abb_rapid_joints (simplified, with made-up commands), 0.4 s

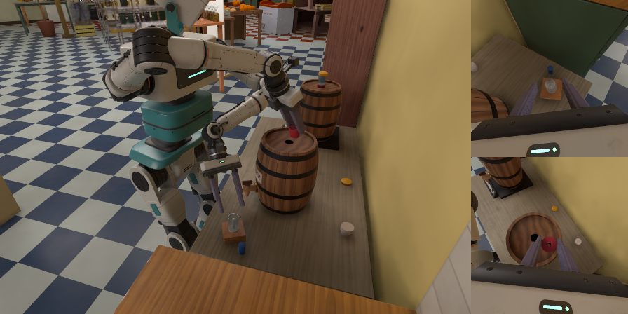R joints 120 21 -116 93 -60 45 -3, 518 39 359, 22 46 -86, 91 -42 1, 39. L joints 72 -6 -108 96 31 -70 85, 403 -181 124, 51 -34 -79, -56 -83 0, 64. Torso joints 358. Base. Camera 799 -785 787, -45 71 -54, 85 53 -1
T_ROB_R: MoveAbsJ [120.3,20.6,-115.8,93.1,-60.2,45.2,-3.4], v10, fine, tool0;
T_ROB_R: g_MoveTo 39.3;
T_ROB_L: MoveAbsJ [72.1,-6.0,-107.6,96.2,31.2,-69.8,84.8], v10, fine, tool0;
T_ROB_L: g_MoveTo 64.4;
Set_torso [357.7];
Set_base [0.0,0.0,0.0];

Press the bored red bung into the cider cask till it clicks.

T_ROB_R: MoveAbsJ [117.6,15.4,-116.5,96.1,-64.1,38.9,0.2], v200, fine, tool0;
T_ROB_R: g_MoveTo 0.1;
